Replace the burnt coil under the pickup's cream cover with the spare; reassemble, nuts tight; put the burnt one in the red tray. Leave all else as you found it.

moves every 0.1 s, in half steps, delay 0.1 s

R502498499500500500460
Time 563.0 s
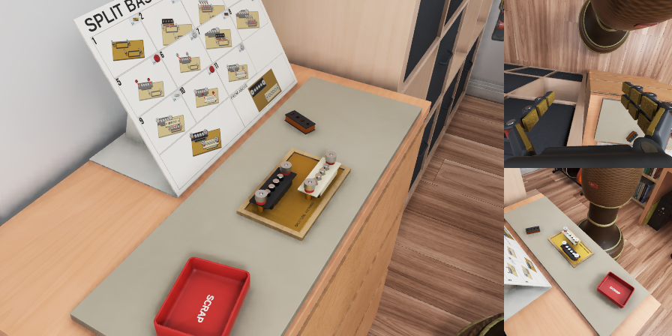C539 R613594472500600500466500406132e652440426

R493498494500510500460
R479498484500526500460
R457500469500548500500
R436502453500570500460
R422504443500582500460
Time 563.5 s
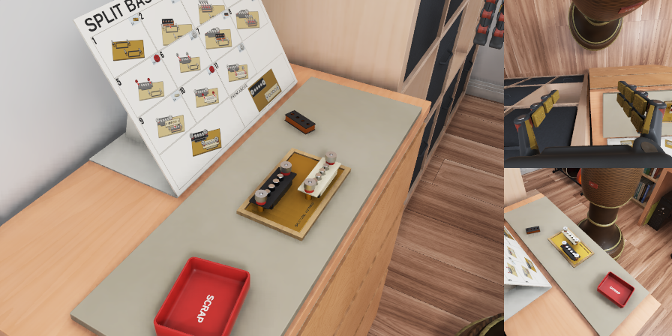C539 R606595468500600501442501419115e650441425

R417504440499586502460
R417506440499588502460
R419508440499588502460
R419510440499588502460
R417512440499588504460
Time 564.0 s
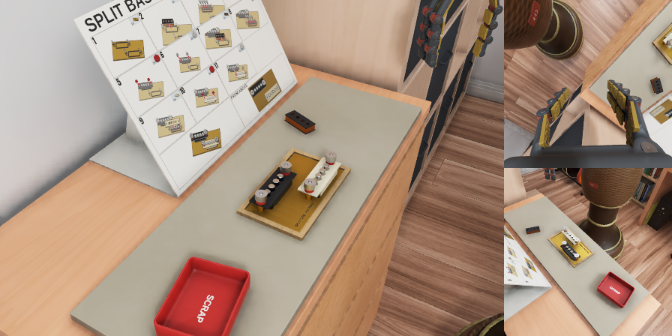C539 R581598451502600501400502495075e635445421

R417514440499588504460
R417514440499590502460
R416514442499590502500
R418514442499588504500
R418514442499588504500
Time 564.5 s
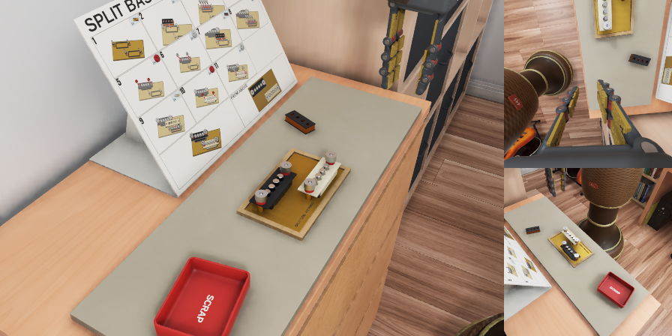C539 R560602437502600501424501564035e623450417

R416510442499588504500
R416508442499574502500
R420506445499554502500
R434504455499532504500
R453500468499514504500
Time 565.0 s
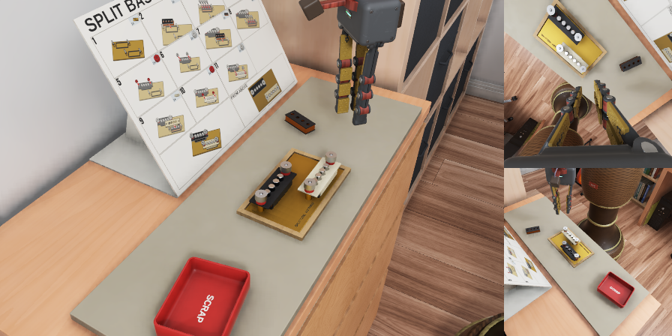C539 R536605420501600501480500598026e606459410

R478498483
R495496495
hold
hold
hold
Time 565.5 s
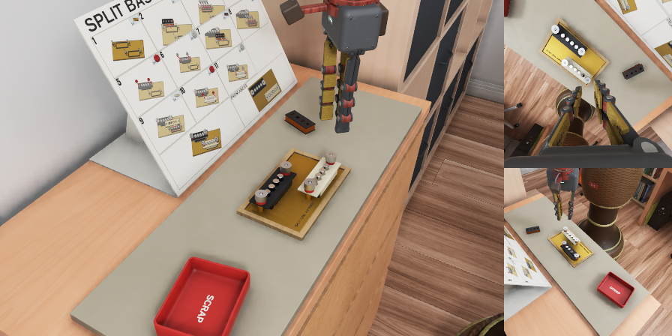C539 R533605418500600500482500598026e604460409

hold
hold
R503494503
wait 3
R499502498
R495508496
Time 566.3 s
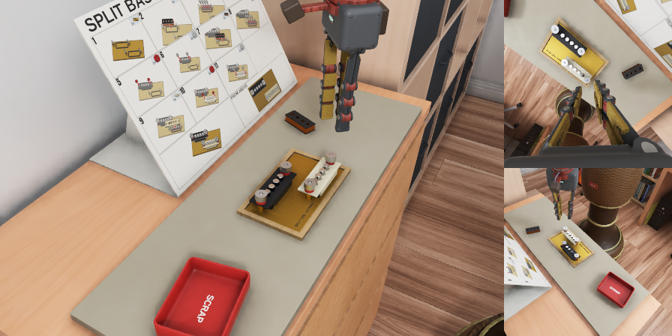C539 R533605418500600500482500598026e605460409

R497518497
R500528500
R504534501
R504534501
R504532501
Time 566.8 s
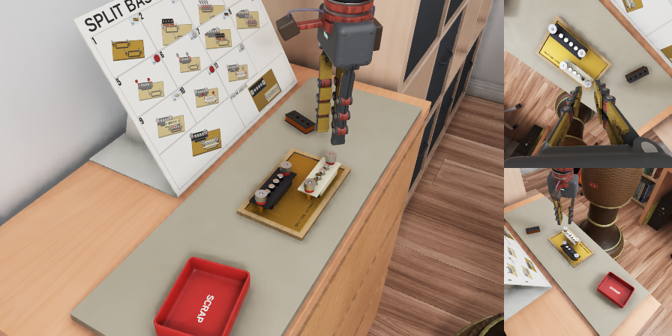C539 R532613418501600500482500598026e600465409

R502530501
R502524501
R504520501500500500481
R502512501
R502506501
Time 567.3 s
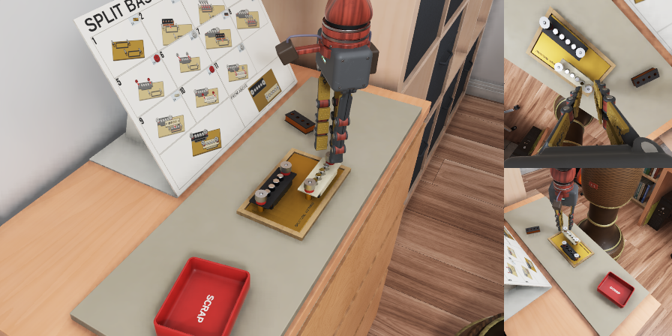C539 R532620417501600500482500598026e597469410

hold
R504498501
hold
hold
hold
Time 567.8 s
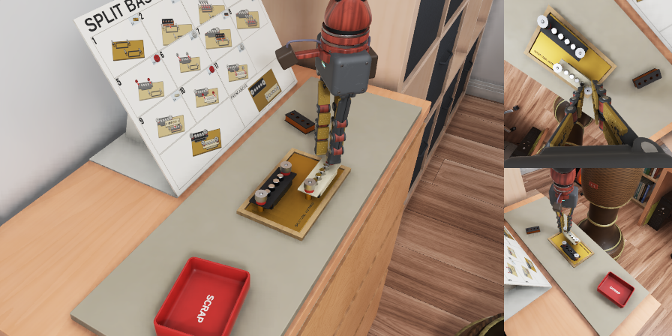C539 R532621417501600500482500598015e596469410

hold
R504496501498454499500
R504496501498406499500
R504496501500384500500
R504496501500382500500
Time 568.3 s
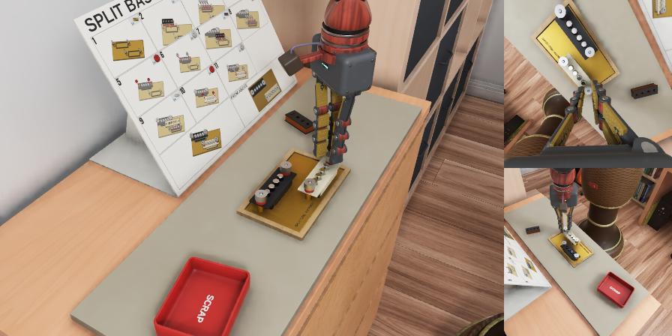C539 R532621417501600500450500587015e596469410

R502496501498380499500
R502496501498380499500
R502496501498380499500
R502496501498380499500
R502496501498380499500
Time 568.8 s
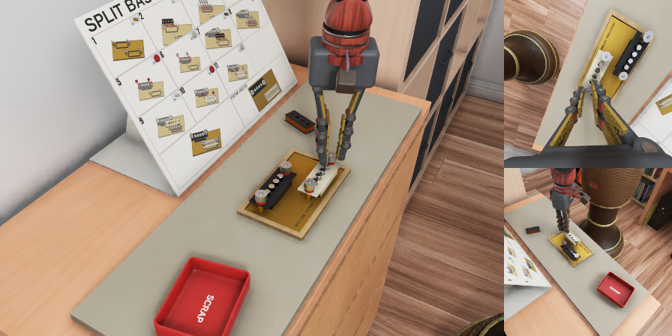C539 R532621418500600501400500494015e596469410

R502496501498380499500
R502496501498380499500
R502496501498380499500
R502496499498380499500
R502496499498380499500
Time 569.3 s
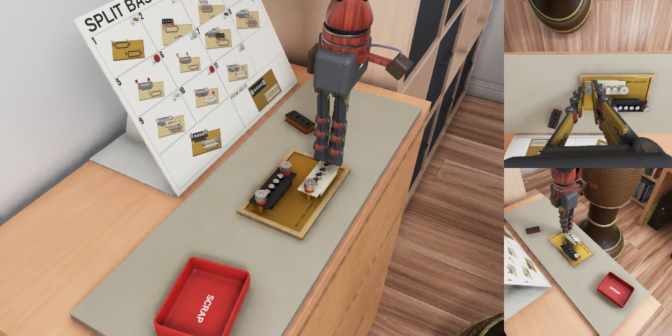C539 R532621418500600501462501407015e596469410

R502496499498380499500
R502496501498380499500
R502496501498380499500
R502496501498380499500
R504496501498380499500
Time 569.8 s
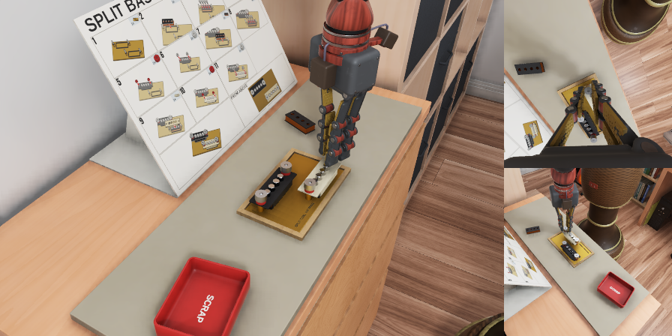C539 R532621418500600501567501426015e596469410

R504496501498380499500
R504496501498380499500
R504496501498380499500
R504496501498380499500
R504496501500380500500
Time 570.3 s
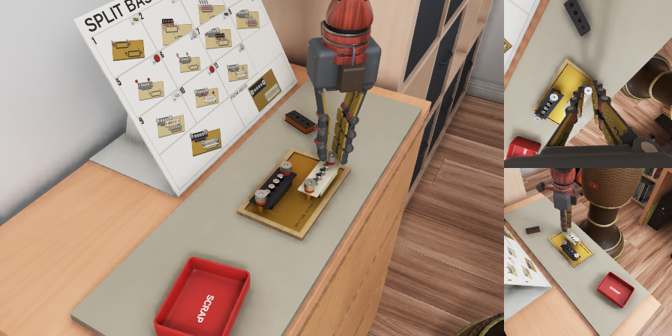C539 R532621417500600499592501539015e597469410

R504496501500382500500
R504496501500394500511
R504496501500434500500
R503496503500476500500
hold
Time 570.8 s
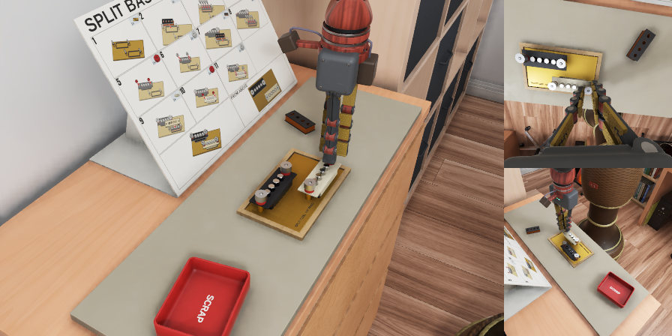C539 R532621417500600499532500595015e597469410

hold
hold
R502496501500508500500
R502498499500548500500
R502498501500594500500
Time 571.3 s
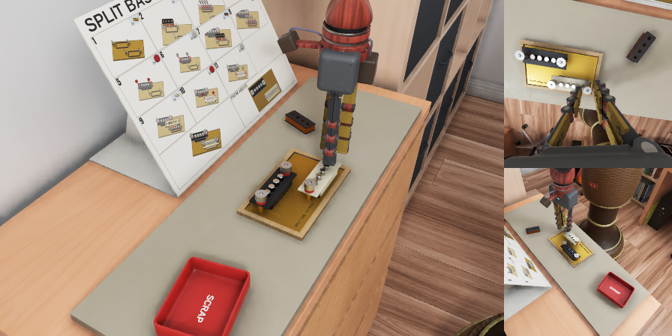C539 R532621418500600499538500592026e597469410

R502496501500616500500
R502496501502620501500
R502496501502620501500
R502498501500620500500
R501496502500620500500
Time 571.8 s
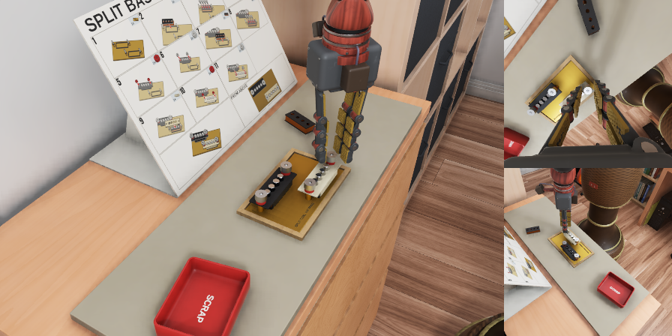C539 R532621417500600500598500522026e597469410

R503496503500620500500
R502496501500620500500
R502498501500620500500
R502498501500620500500
R504496501500620500500
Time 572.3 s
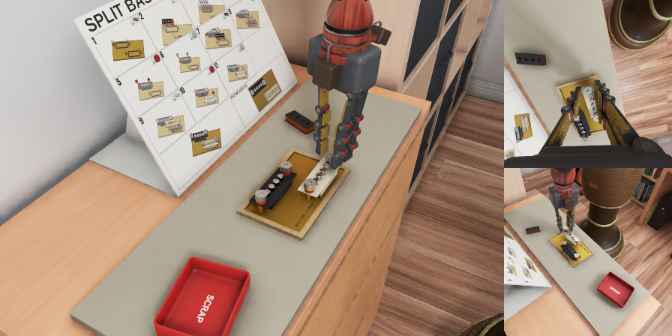C539 R532621418499600500562500421026e597469410

R504496501500620500500
R502496501500620500500
R502496501500620500500
R502496501500620500500
R502496501500620500500
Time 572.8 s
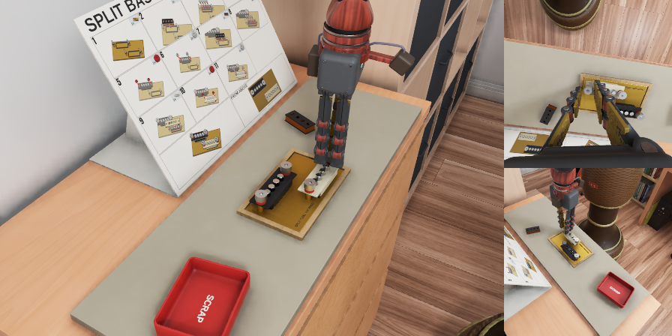C539 R532621418500600500456500410026e597469410

R504496501500620500500
R504496501500620500500
R504496501500620500500
R502498501500620500500
R501498502500620500483
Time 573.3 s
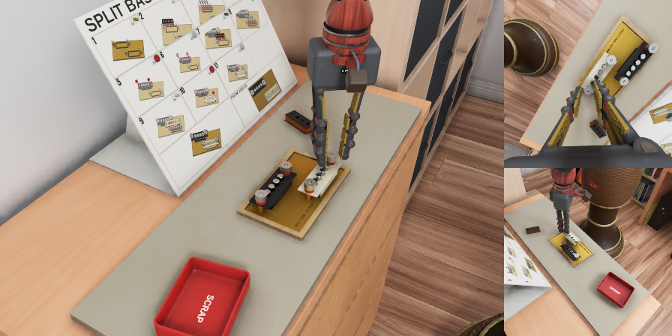C539 R532621417500600500401500512026e597469410

R501496502500620500500
R502496501502610501500
R502496501502568501500
R502496501500518500500
R502496501500456500500
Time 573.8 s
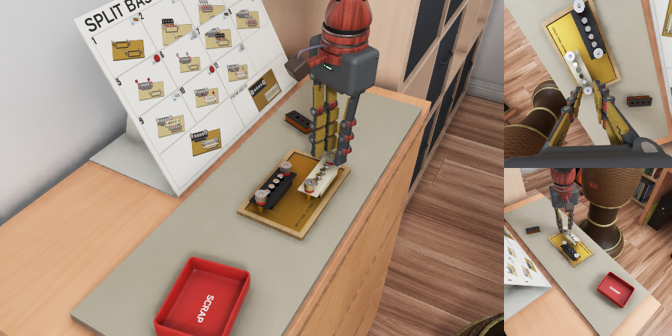C539 R532621418501600500443500582023e596470410

R502496501500406500500
R502496501498384499500
R502496501498380499500
R502496501498380501500
R502496501499380502500
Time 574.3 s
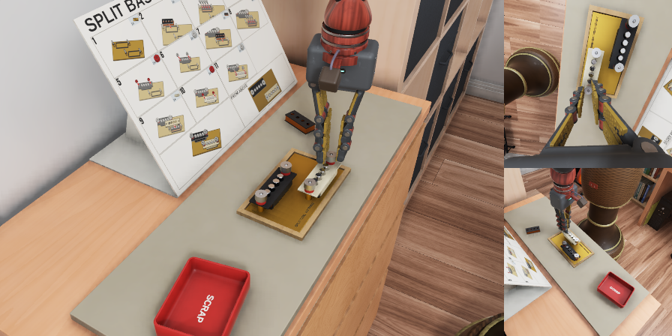C539 R532621418501600501402501519015e596470410

R502496501499380502500
R502496501498380499500
R502496501498380499500
R502496501498380499500
R502496499500378500500
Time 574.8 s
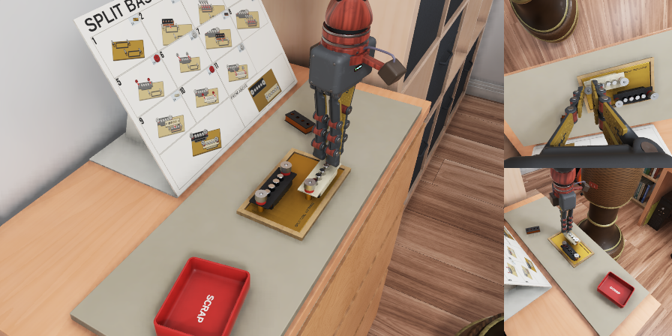C539 R532621418500600501440501420015e597469410

R502496499498380499500
R502496499498380499500
R504496501498380499500
R504496501498380499500
R504496501498380499500
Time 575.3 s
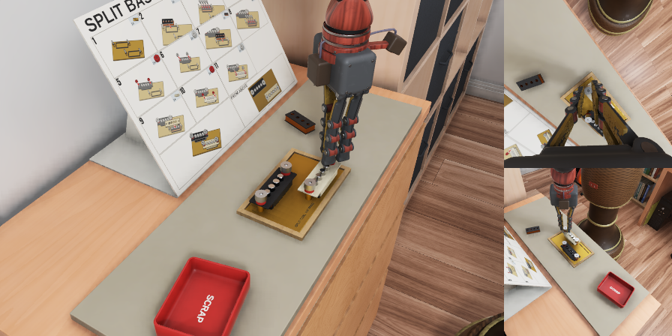C539 R532621418500600501547501412015e597469410

R504496501498380499500
R504496501498380499500
R504496501500380500500
R504496501500380500500
R504496501500380500500
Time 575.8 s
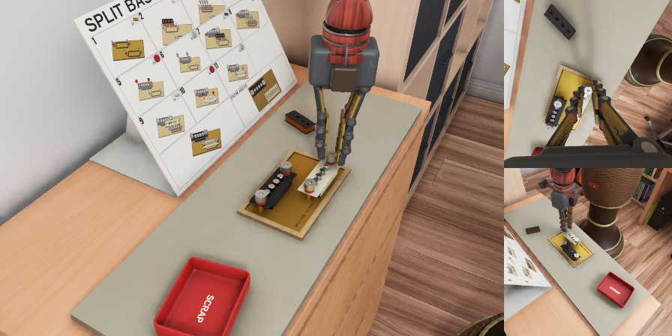C539 R532621417500600500599500515015e597469410

R504496501500380500500
R504496501500380500500
R503496503500388500511
R503496503498430499500
R503496503500474500500
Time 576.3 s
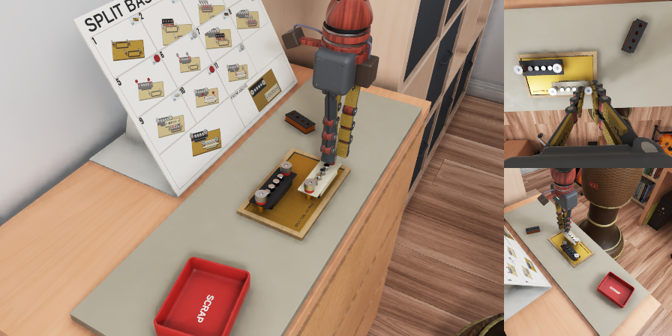C539 R532621417500600500542500591015e597469410

hold
hold
hold
hold
hold
R502496501500550500500
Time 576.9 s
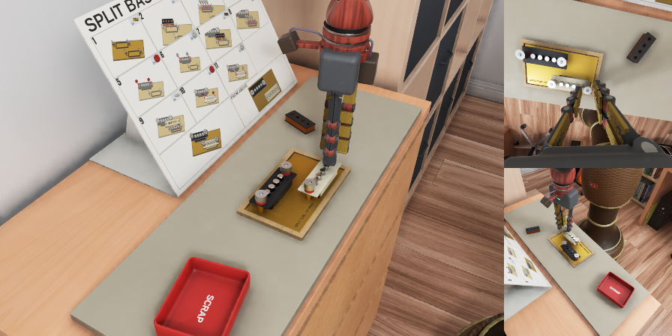C539 R532621418500600500532500595026e597469410

R502496501500600500500
R502496501500618500500
R502498501500620500500
R502498501500620500500
R501496502500620500500
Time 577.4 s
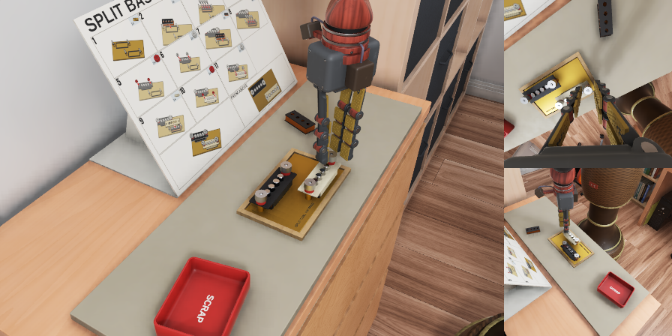C539 R532621417500600500591500543026e597469410

R503496503502620501500
R504496501502620501500
R502496499500620500500
R502496501500620500500
R501498502500620500500
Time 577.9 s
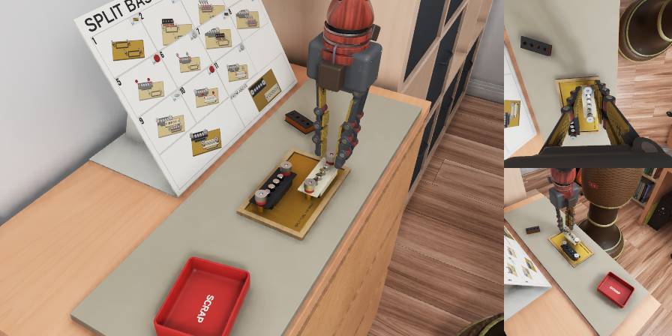C539 R532621417500600500570500429026e597469410

R502498501500620500500
R502496501500620500500
R504496501500620500500
R504496501500620500500
R504496501500620500500
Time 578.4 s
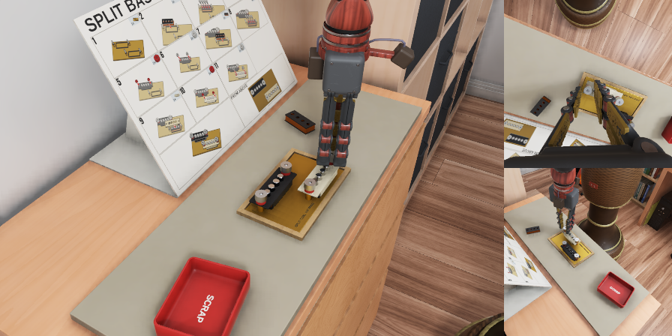C539 R532621417500600500477500403026e597469410

R502496501500620500500
R501496502500620500500
R501496502502620501500
R502496501502620501500
R502496499500620500500
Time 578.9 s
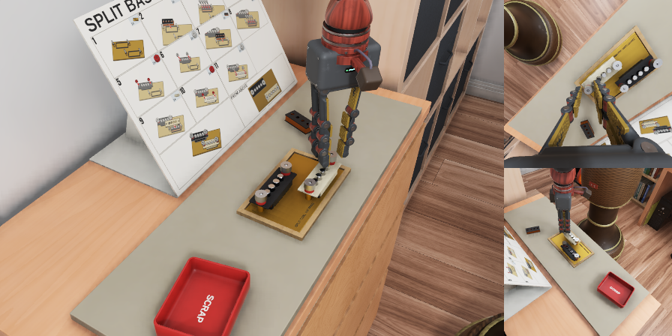C539 R532621418500600501402500479026e597470410

R502496501500620500483
R503498503500618500500
R504498501500610500500
R502496501500570500500
R502496501502518501500
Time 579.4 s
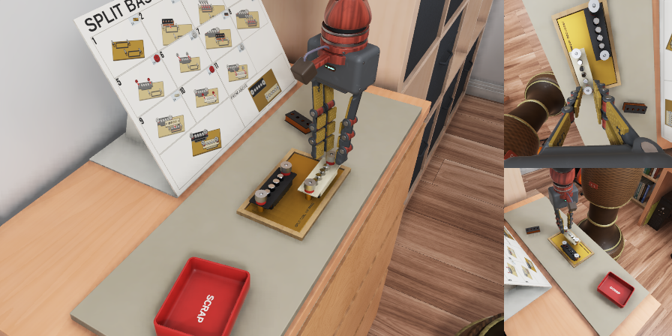C539 R532621418501600500436501577021e597470410

R502496501501454502500
R502496501499406502500
R502496501498384499500
R502496501498380499500
R502496501498380499500
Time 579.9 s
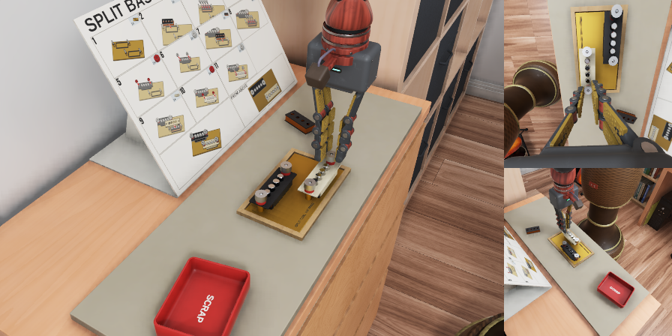C539 R532621418500600501408500540015e597470410

R502496501500380500500
R502496501500380500500
R502496501498380499500
R502496501498380499500
R502496501498380499500
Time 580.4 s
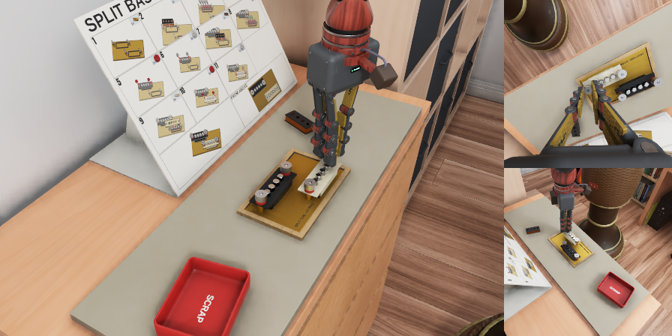C539 R532621418500600501424501435015e597470409

R504496501498380499500
R504496501498380499500
R504496501498380499500
R504496501498380499500
R504496501498380499500
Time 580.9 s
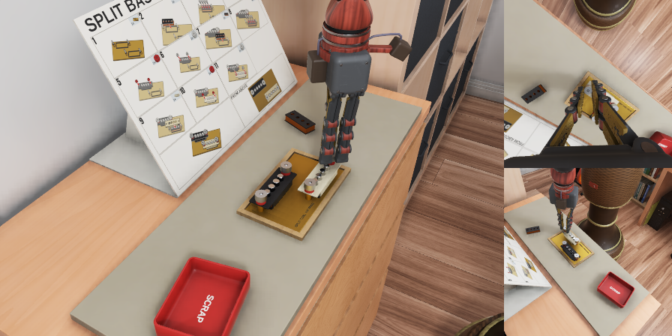C539 R532621418500600500526500403015e597469410

R504496501500380500500
R504496501500380500500
R504496501500380500500
R504496501500380500500
R503496503498378499500
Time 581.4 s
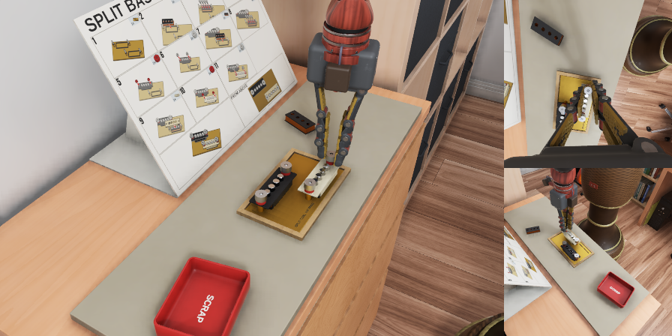C539 R532621417500600500600500492015e597469410

R503496503498378499500
R503496503500380500500
R503496503502380501500
R501496502499388502511
R501496502499430502500
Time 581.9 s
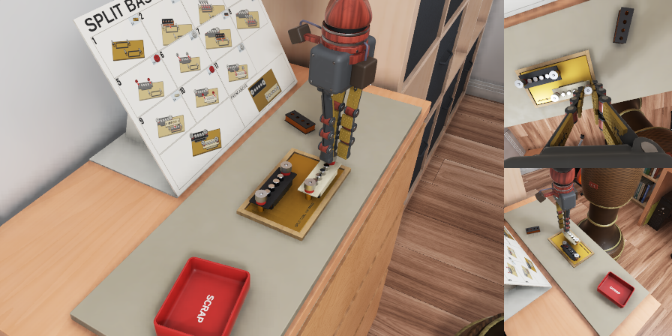C539 R532621417501600499559500580015e597470410

hold
hold
R502496501500500500500
hold
R502496501500508500500
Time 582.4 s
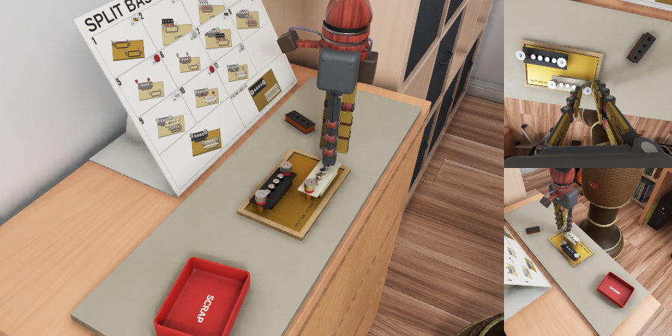C539 R532621418500600499532500595026e597470410

R504496501500550500500
R504496501500594500500
R502498501502616501500
R502498501502620501500
R502496501500620500500
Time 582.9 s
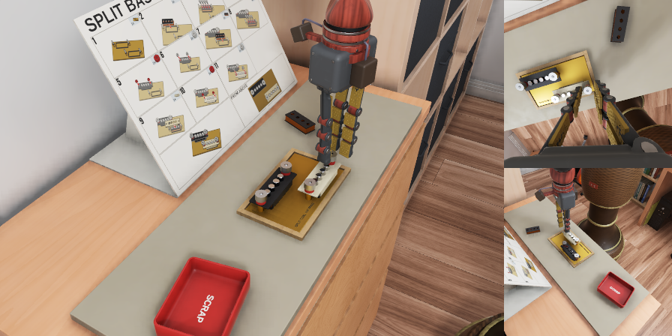C539 R532621418500600500579500562026e597469410

R502496501500620500500
R501496502500620500500
R502496501500620500500
R504496501500620500500
R504498501500620500500
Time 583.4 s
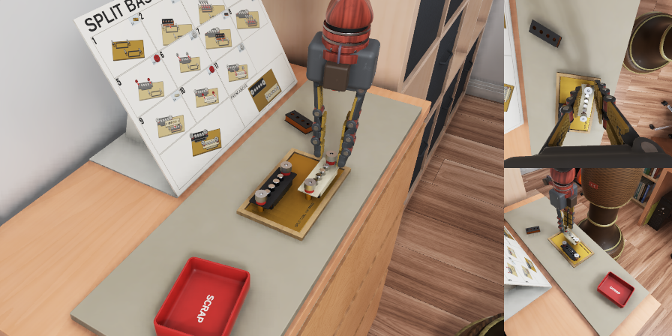C539 R532621417500600500584500446026e597469410

R502498501500620500500
R502496501500620500500
R502496501500620500500
R504496501500620500500
R503496503500620500500
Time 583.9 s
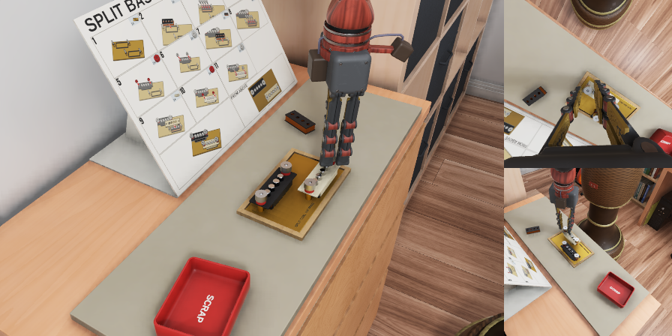C539 R532621417499600500488500401026e597469410

R501496502500620500500
R502496501500620500500
R502496501500620500500
R504496501500620500500
R504498501500620500500
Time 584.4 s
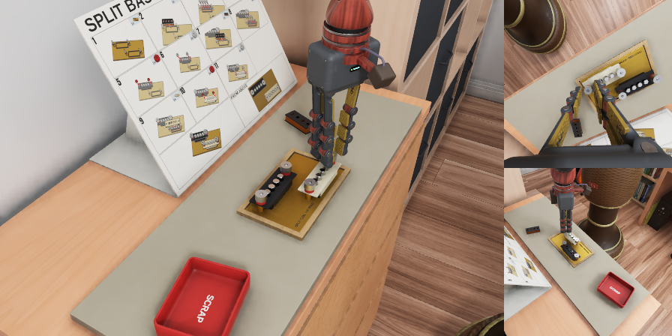C539 R532621418500600500410500457026e597469410

R502498501500620500500
R502496501500620500483
R502496501500618500500
R504496501500610500500
R502496501500570500500
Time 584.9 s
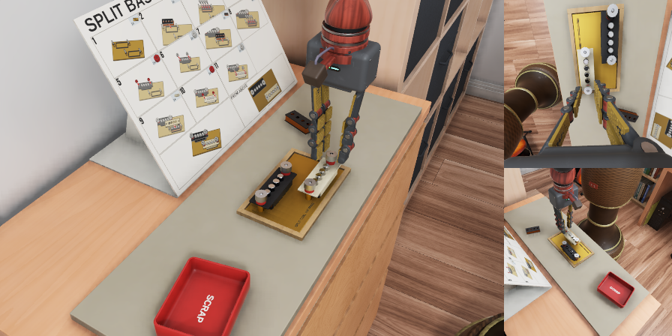C539 R532621418501600500422500563026e597470410

R502496501500526500500
hold
hold
hold
hold
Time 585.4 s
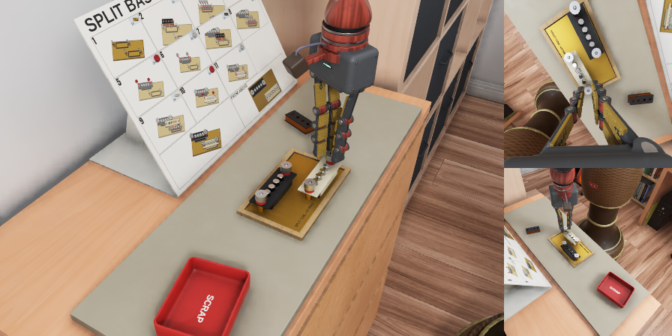C539 R532621417501600500445501584015e597470410

R502498501500450500500
R502498501500400500500
R502498501499382502500
R502498501499382502500
R502498501500380500500
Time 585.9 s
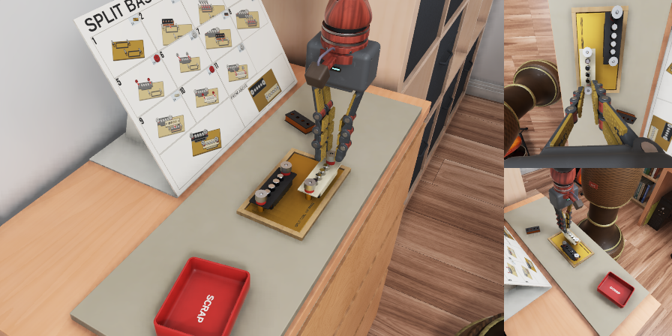C539 R532621417500600500404500529015e597470409

R502498501500380500500
R502498501498380499500
R502498501498380499500
R502498501498380499500
R502498501498380499500
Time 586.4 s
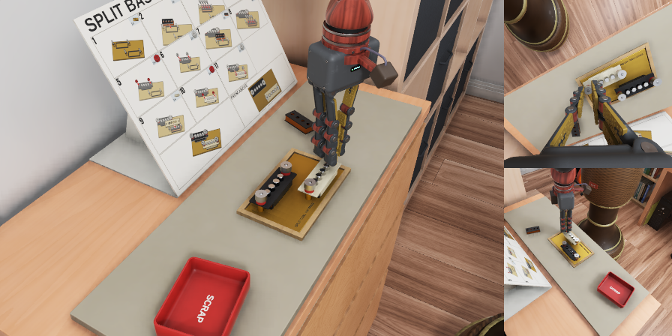C539 R532621418500600501424501435015e597470409

R502498501498380499500
R502498501498380499500
R502498501498380501500
R502498501498380501500
R502498501500380500500
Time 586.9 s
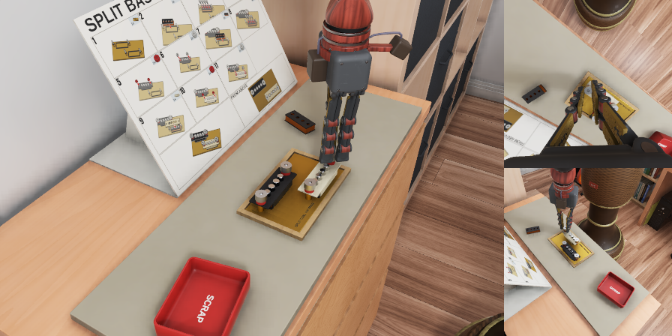C539 R532621418500600500526500403015e597469410

R502498501500380500500
R504498501500380500500
R504498501498380499500
R504498501498380499500
R504498501500380500500
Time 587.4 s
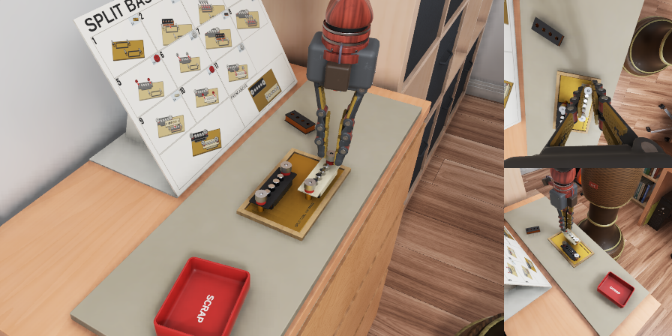C539 R532621418500600500598500481015e597470410

R504498501500380500500
R504498501498380499500
R504498501498380499500
R504498501499388502511
R504498501499430502500
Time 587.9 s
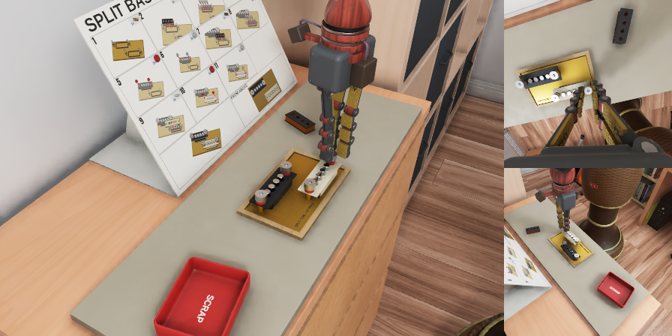C539 R532620417501600500560500580015e597470410

R504496501500474500500
hold
Re482502503
hold
R499496502500508500500
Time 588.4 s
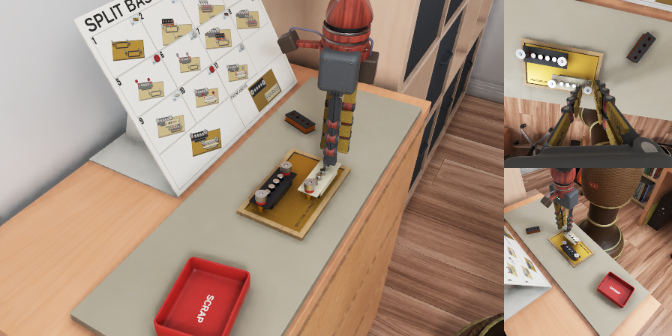C539 R532621417501600500532500595026e597469410

R501496502500548500500
R502496501499590502500
R502496501499612502500
R502496501500618500500
R502498501501620498500
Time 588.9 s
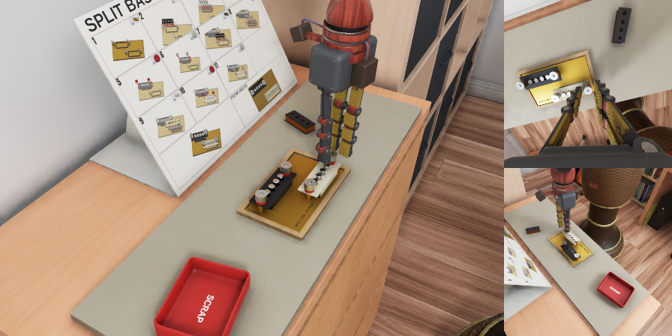C539 R532620417500600499577501563026e597469410

R502498501500620500500
R502496501502620501500
R503496503500620500500
R504496501500618500500
R504496501500620500500
